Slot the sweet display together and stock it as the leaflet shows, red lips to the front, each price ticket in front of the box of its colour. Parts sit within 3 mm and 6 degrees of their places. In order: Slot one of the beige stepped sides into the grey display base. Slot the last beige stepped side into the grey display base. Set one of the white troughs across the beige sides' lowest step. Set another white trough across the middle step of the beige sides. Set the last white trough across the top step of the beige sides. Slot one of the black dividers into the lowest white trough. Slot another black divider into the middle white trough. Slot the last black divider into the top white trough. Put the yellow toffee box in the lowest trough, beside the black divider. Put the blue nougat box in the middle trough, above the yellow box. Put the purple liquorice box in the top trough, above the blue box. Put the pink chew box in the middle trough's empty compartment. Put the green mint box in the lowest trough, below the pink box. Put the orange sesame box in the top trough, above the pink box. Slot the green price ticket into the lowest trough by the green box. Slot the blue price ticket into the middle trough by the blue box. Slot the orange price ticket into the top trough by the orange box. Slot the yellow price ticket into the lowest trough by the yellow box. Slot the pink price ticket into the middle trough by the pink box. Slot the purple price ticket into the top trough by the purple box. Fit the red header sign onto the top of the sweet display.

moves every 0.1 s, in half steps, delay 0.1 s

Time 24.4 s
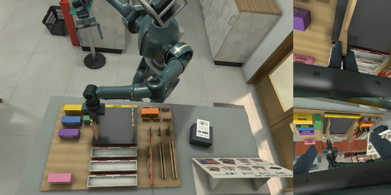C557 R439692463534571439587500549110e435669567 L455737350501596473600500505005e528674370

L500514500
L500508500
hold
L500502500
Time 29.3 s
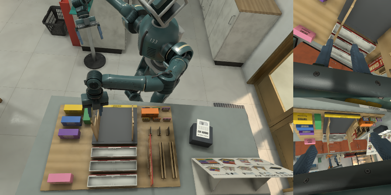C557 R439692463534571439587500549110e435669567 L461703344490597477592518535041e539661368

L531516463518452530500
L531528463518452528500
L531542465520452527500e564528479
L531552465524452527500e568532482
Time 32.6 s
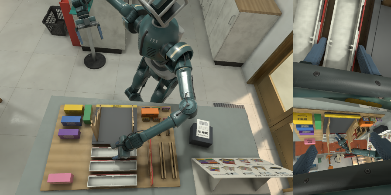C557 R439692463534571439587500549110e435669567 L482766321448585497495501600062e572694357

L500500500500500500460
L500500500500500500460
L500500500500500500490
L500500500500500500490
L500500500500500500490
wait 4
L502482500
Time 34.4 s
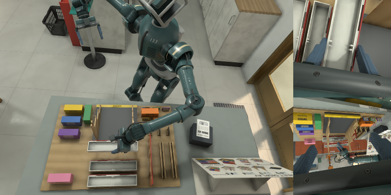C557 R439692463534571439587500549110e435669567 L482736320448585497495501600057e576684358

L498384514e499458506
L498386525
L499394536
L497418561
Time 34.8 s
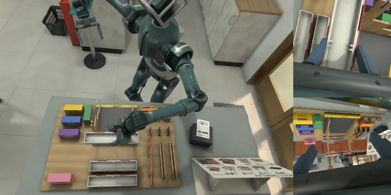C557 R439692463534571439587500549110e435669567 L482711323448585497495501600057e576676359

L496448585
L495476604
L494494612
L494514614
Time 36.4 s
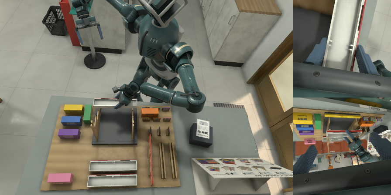C557 R439692462534571439587500549110e435669567 L478740385448585497495500600057e575679358

L500542500
L502524500
hold
hold
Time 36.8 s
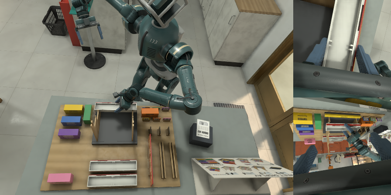C557 R439692463534571439587500549110e435669567 L478750385448585497495500600057e574683358

hold
L499500494498500500500
L500502488
L501504490
L499506496
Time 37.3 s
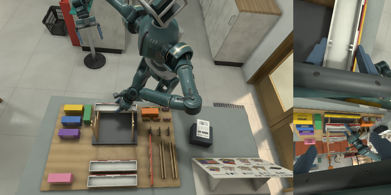C557 R439692463534571439587500549110e435669567 L478750383447585497495501600057e574683358

L500506500
L500506500
L500506500
L500508500
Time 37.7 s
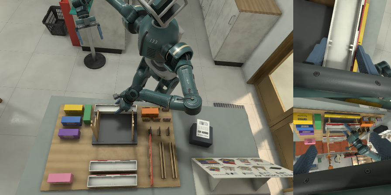C557 R439692463534571439587500549110e435669567 L478752383448585497495501600057e574684358

L500510500
L500512500
hold
hold
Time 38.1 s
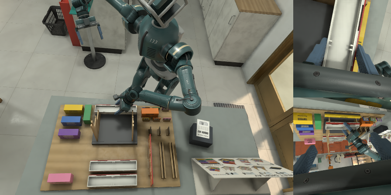C557 R439692463534571439587500549110e435669567 L478754383447585497495501600057e573685357

hold
L500502500
L500502500500500500510
L500502500500500500508
hold
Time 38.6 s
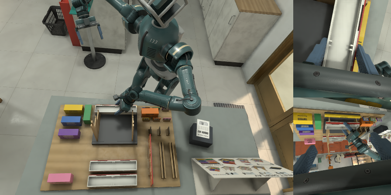C557 R439692463534571439587500549110e435669567 L478754383447585497495501600059e573685357

hold
L500488502
L500466502
L499440496e514472502
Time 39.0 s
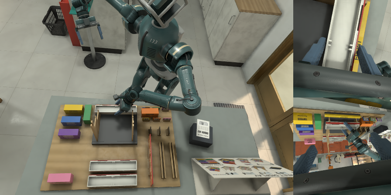C557 R439692463534571439587500549110e435669567 L478753383448585497495501600065e574685357

L500420488e517462506
L502414469
L504418443
L505424421500500500497
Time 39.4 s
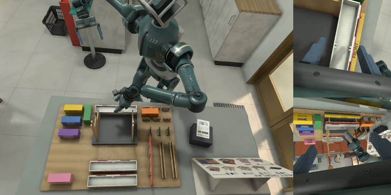C557 R439692463534571439587500549110e435669567 L479736379447585497495501600065e577679359

L505432410
L507438406
L505442406
L506452402500500500500
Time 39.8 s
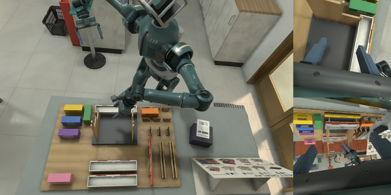C557 R439692463534571439587500549110e435669567 L480722360447585497495501600062e583677360

L505470396
L505490392e488496498
L504506390
L505528396
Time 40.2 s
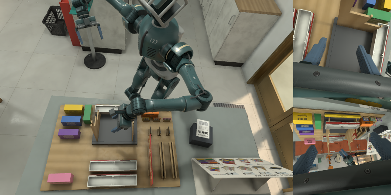C557 R439692463534571439587500549110e435669567 L481717338448585497495500600062e582677360

L505554410
L503576425
L502588433
L503592439
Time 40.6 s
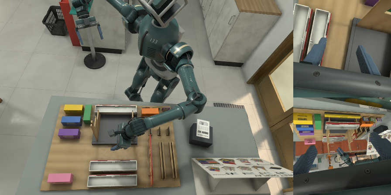C557 R439692463534571439587500549110e435669567 L482729320448585497495501600062e577680358

L504592441
L502586447
L501576453500498500500
L500560462
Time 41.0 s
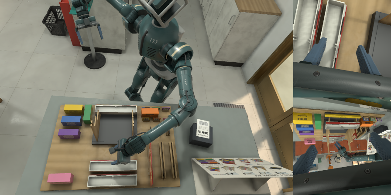C557 R439692463534571439587500549110e435669567 L483748308448585497495501600062e569688357

L502548469
L501532480
L501514492
hold
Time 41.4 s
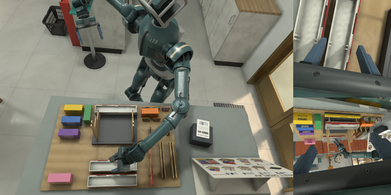C557 R439692462534571439587500549110e435669567 L483756302448585497495501600062e562694357

hold
hold
L500510498
L500520498
L498532500
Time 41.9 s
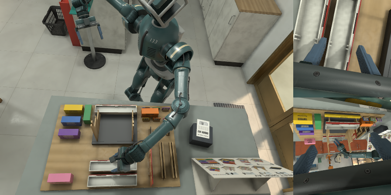C557 R439692463534571439587500549110e435669567 L483757302448585496495501600062e562695357

L498538500500500502500
L500534500
L502524500
hold
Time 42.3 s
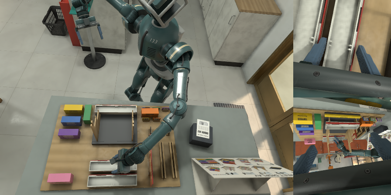C557 R439692463534571439587500549110e435669567 L483764302447585497495500600062e560699358

hold
L498500500
L500500500500500500460
L500500500500500500460
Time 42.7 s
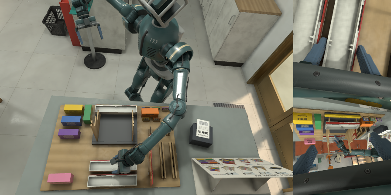C557 R439692463534571439587500549110e435669567 L483765302447585497495501600062e560699358

L500500500500500500460
L500500500500500500490
L500500500500500500490
L500500500500500500490
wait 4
L500482500
L500462500
